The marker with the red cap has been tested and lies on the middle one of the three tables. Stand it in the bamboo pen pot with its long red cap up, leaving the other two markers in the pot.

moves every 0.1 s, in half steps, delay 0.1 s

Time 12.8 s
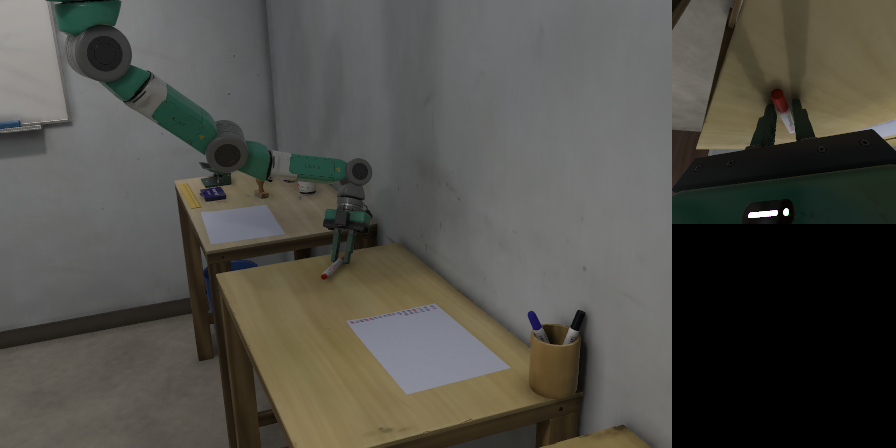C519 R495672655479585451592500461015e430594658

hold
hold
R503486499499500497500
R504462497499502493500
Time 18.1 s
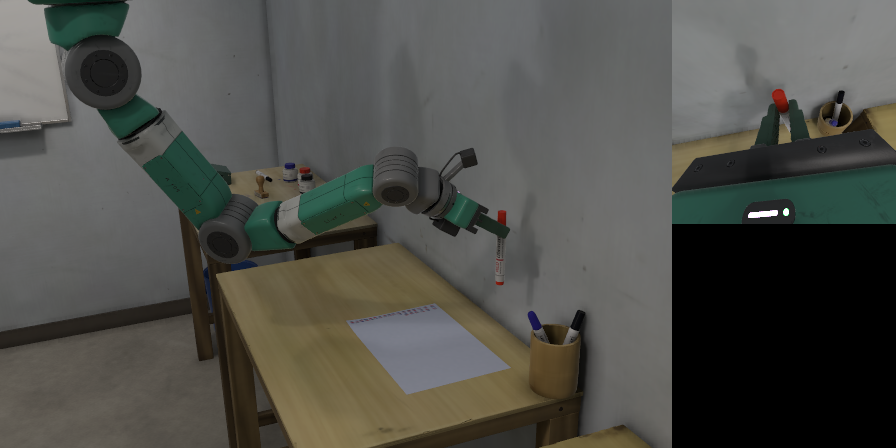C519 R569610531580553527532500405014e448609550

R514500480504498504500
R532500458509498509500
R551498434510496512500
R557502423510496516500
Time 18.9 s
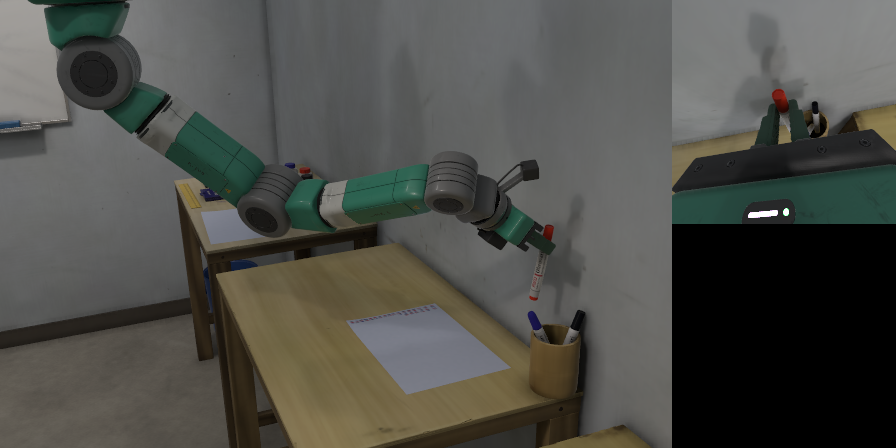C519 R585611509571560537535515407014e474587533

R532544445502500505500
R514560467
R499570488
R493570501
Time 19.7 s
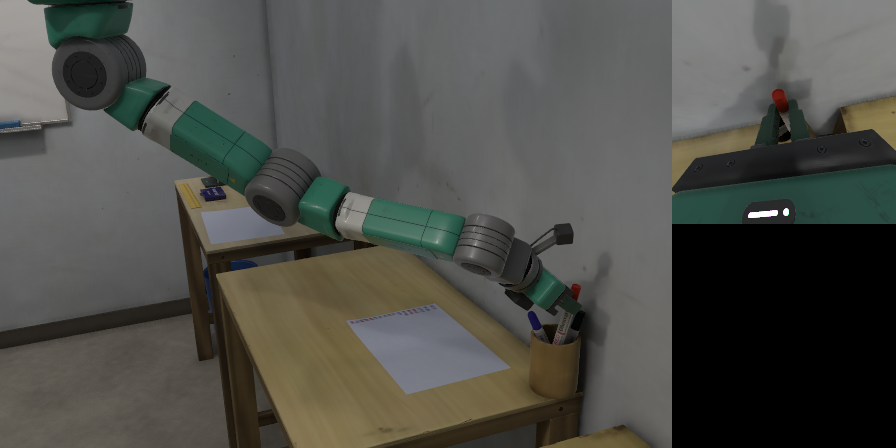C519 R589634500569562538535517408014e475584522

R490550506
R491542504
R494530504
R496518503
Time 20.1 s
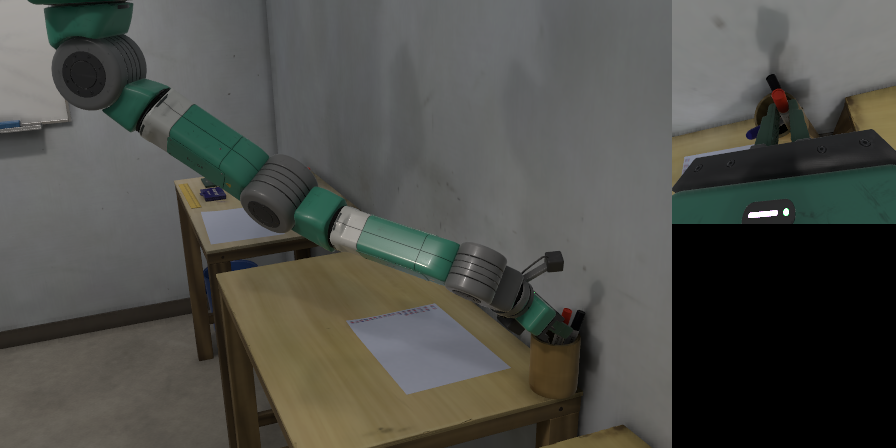C519 R587644502569562538535517408014e474585520

hold
hold
R500500500
hold
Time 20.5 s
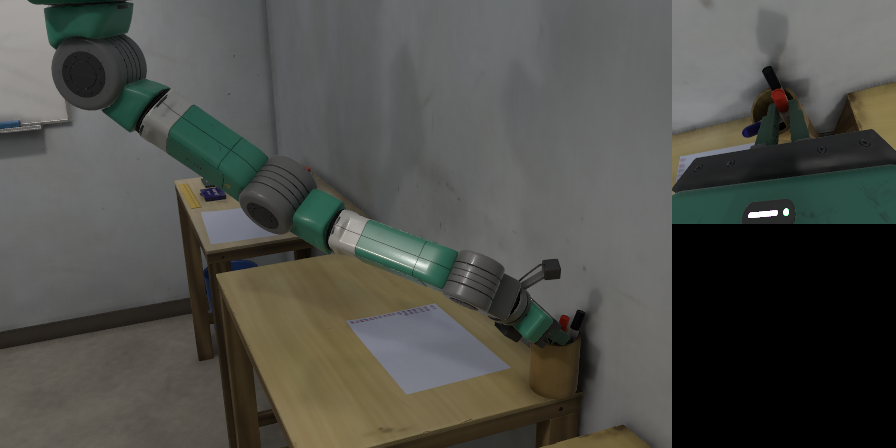C519 R587646502569562537535517408014e473585520

hold
R500500500499500502512
hold
hold
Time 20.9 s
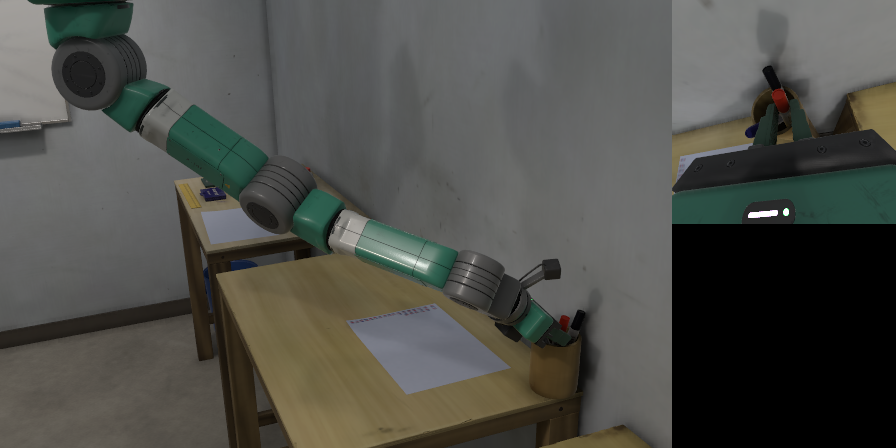C519 R587646502569563537534517408026e474585520

hold
R498498499
R490486493
R480468486
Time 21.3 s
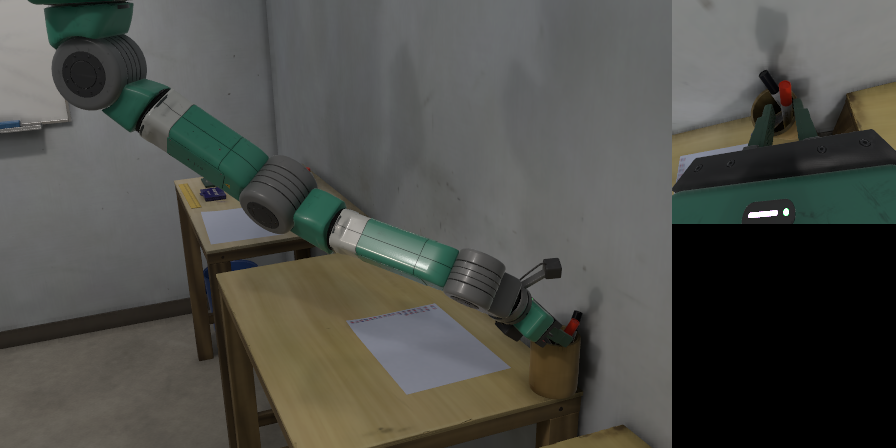C519 R586645502568563537534517408026e473586521

R469450478e484528532
R462436474
R458430472
R461430471
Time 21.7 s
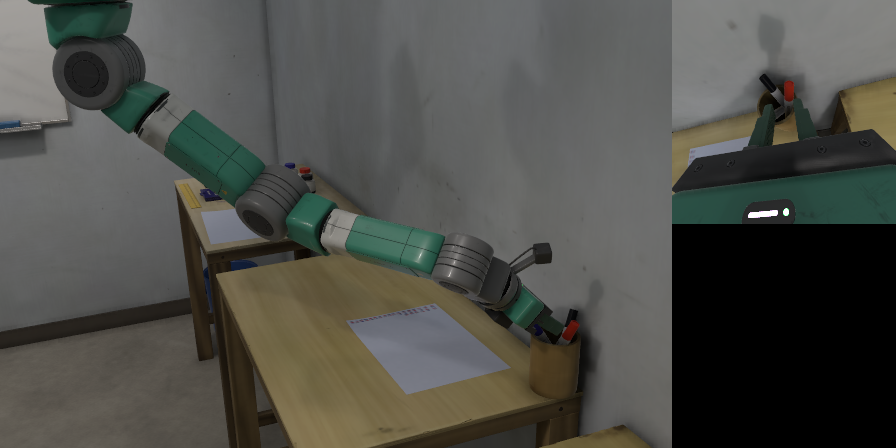C519 R580634497569563537534517408026e469592527

R465440476
R472448479
R480462486
R488474489
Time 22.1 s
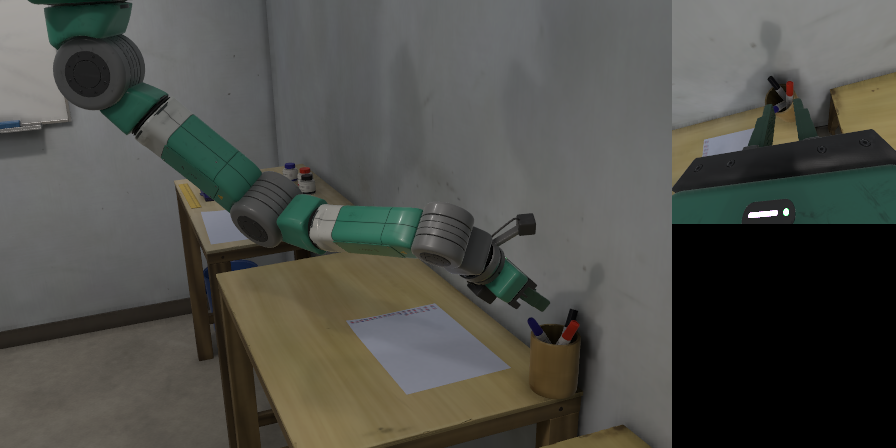C519 R573623493569563537534517408026e468593528

R494486495
hold
hold
hold
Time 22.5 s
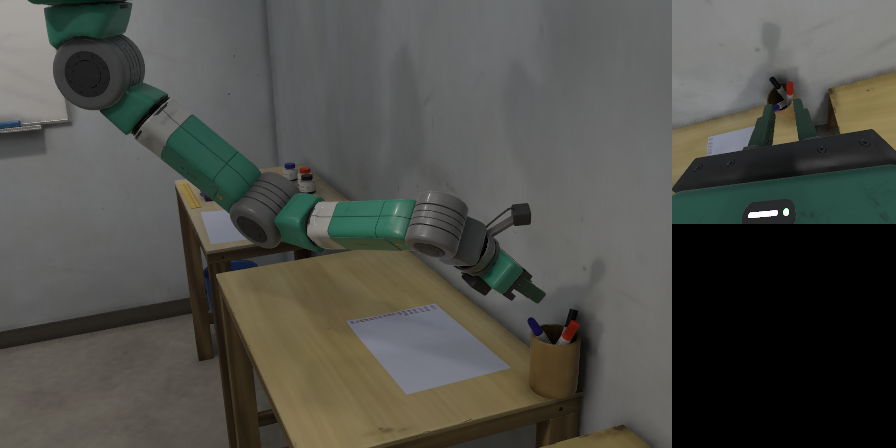C519 R572620491568563537534517408026e468593527

hold
hold
hold
hold
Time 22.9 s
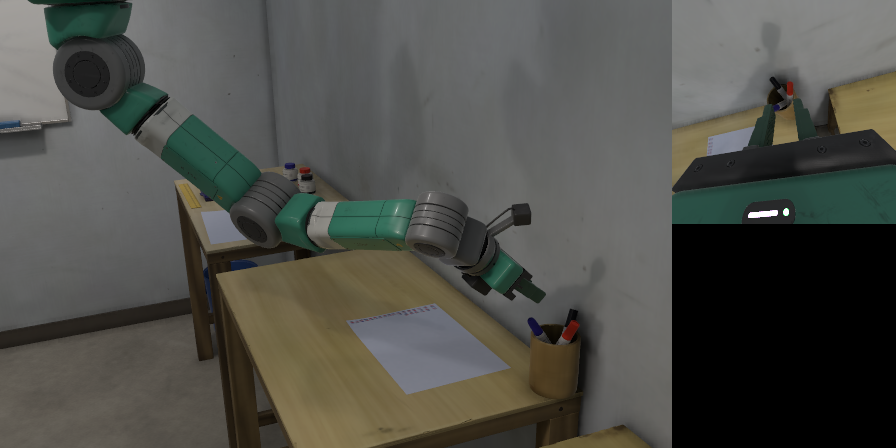C519 R572620491568563537534517408026e468593527

hold
hold
hold
hold
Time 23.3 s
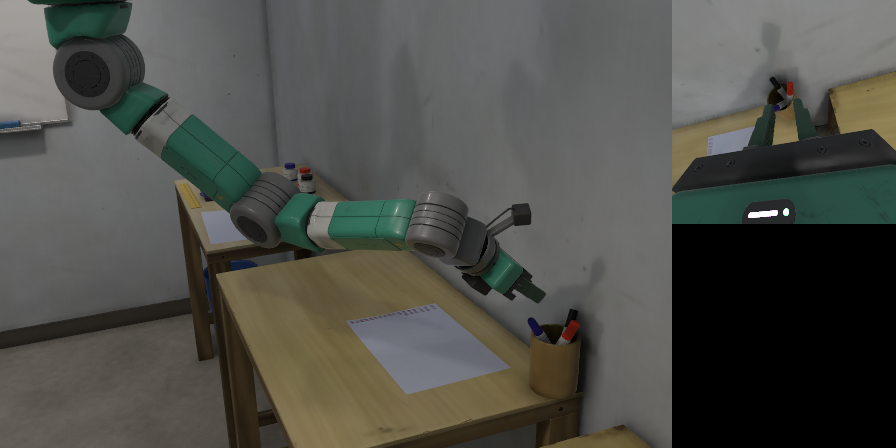C519 R572620491568563537534517408026e468593527

done
